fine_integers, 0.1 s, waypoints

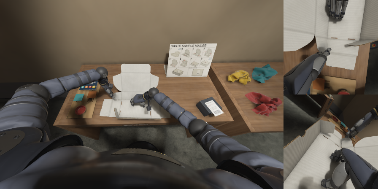R 454 88 17, 3 1 -100, 1 100 1, 72, tips 17 2 124, 21 90 125, 4 89 125, -12 91 121, -28 93 108. L 438 362 98, -57 51 -65, -51 40 76, 25, tips 56 -104 75, 12 -134 105, 0 -153 102, -18 -144 97, -40 -122 87. Base. Head 8 57. Camera 114 12 722, 54 7 -84, 14 -99 0
45388,8772,1672,120,31155,116,7230,1655,222,12407,2086,8967,12531,368,8937,12507,-1235,9120,12147,-2806,9314,10783,43801,36235,9787,11109,-23358,-11072,2483,5595,-10370,7464,1198,-13375,10536,11,-15331,10178,-1810,-14438,9706,-3982,-12163,8699,0,0,0,1407,10005

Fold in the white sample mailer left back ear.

44944,7989,-454,233,31385,-531,7780,2175,100,12428,2017,9079,12532,368,9737,12707,-1236,9166,12132,-2803,9321,10803,41531,30864,9787,10130,-23673,-11065,3029,5571,-10412,7479,3264,-14468,9343,477,-15304,10230,-1762,-14526,9754,-3966,-12331,8443,-4,0,-3,1519,9950
